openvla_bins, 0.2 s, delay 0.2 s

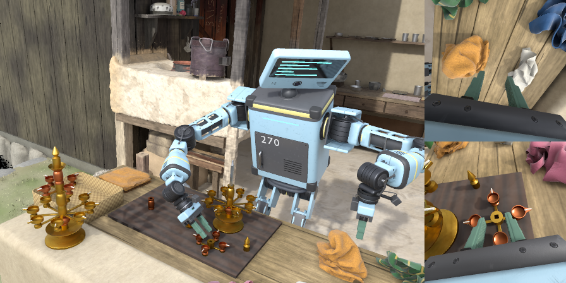R -25 363 1395, 63 77 -4, -42 29 -86, 39. L 499 303 1170, -4 94 35, -42 30 -86, 43. Base. Camera 900, 5 -94 -34

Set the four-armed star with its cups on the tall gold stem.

135 143 129 128 128 128 90 128 128 128 128 128 128 99 128 128 128
